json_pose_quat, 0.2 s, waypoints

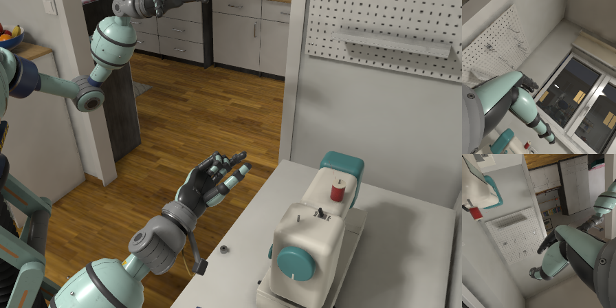R 578 -259 446, 82 -2 57, 16 97 -20, 22, tips 15 21 125, 16 73 126, 6 43 74, -10 40 66. L 556 174 631, 15 -99 -2, -92 -13 -38, 96, tips 15 12 123, 21 -106 124, 4 -106 125, -13 -107 122. Camera 390 -830 881, 23 79 -57, 96 -28 0
{"right": {"position": [0.578, -0.259, 0.446], "rotation": [0.879, -0.052, 0.459, -0.119], "gripper": 0.022, "thumb": [0.015, 0.021, 0.125], "index": [0.016, 0.073, 0.126], "middle": [0.006, 0.043, 0.074], "ring": [-0.010, 0.040, 0.066]}, "left": {"position": [0.556, 0.174, 0.631], "rotation": [0.347, 0.440, -0.562, 0.609], "gripper": 0.096, "thumb": [0.015, 0.012, 0.123], "index": [0.021, -0.106, 0.124], "middle": [0.004, -0.106, 0.125], "ring": [-0.013, -0.107, 0.122]}}

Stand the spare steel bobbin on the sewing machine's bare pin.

{"right": {"position": [0.591, -0.248, 0.409], "rotation": [0.849, 0.029, 0.524, -0.059], "index": [0.015, 0.073, 0.126], "middle": [0.006, 0.043, 0.075]}, "left": {"position": [0.556, 0.174, 0.632], "rotation": [0.347, 0.439, -0.562, 0.609]}}
